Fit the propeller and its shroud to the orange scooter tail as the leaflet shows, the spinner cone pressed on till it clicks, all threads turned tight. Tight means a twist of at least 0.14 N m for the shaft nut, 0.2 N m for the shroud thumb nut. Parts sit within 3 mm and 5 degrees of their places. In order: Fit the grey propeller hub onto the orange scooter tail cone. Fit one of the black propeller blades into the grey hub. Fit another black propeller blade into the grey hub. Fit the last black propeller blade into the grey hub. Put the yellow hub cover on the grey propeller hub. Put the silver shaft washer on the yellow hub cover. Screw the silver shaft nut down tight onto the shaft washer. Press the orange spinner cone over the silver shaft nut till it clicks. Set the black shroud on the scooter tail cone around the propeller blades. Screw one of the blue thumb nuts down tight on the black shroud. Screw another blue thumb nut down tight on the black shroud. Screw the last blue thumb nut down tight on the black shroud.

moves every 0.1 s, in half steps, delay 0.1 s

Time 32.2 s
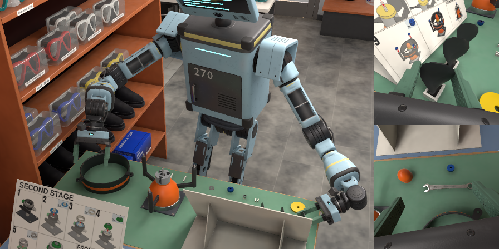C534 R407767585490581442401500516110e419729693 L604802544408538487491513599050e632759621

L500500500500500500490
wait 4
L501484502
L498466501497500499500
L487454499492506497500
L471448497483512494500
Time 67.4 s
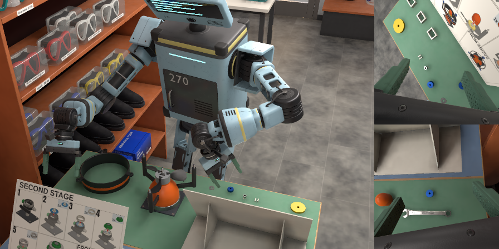C534 R382767570491581442401500515110e406746672 L542765559548588499418545465084e588694573

L608528508475472497500
L609534510475470497500
L606538513476470499500
L602544514474470499500
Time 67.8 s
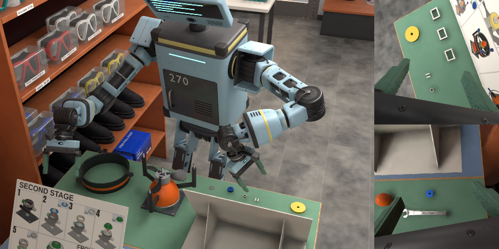C534 R382767570491581442401500515110e406746672 L566771561551586494429537440084e609698581

L598550516472468500500
L594556517472468500500
L587564520472470500500
L581570522472470500500
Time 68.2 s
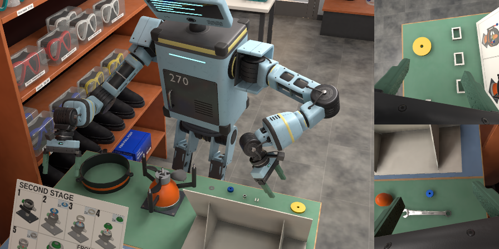C534 R382767570491581442401500515110e406746672 L588782565553584488447523418084e625702593

L569572523473474502500
L555568520477478502500
L538554515484484502500
L523536510490490502500
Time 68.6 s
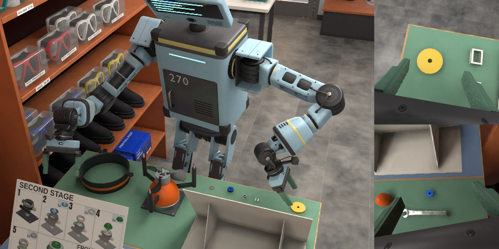C534 R382767570491581442401500515110e406746672 L604797570555582483464505407084e631706600

L511516506
L503504503500498500500
L500500500
hold
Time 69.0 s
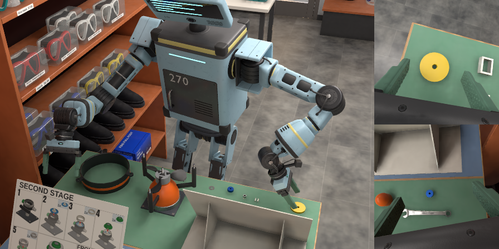C534 R382767570491581442401500515110e406746672 L607802571556581482469500405084e631706600

L502500499
L509508496
L518518495
L519528495
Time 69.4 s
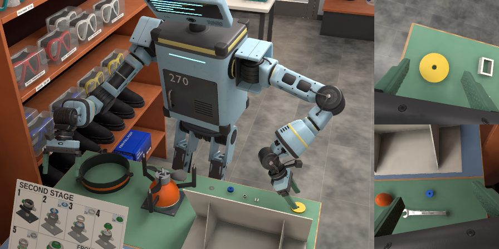C534 R382767570491581442401500515110e406746672 L608803571556581482469500405084e631706600

L518532495
L510530498
L504524499
L500514500
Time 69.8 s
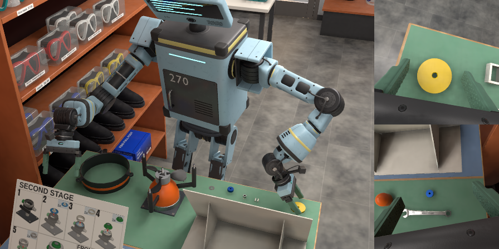C534 R382767570491581442401500515110e406746672 L612809570556581482469500405084e630708599

hold
hold
L500500500500500500460
L500500500500500500460
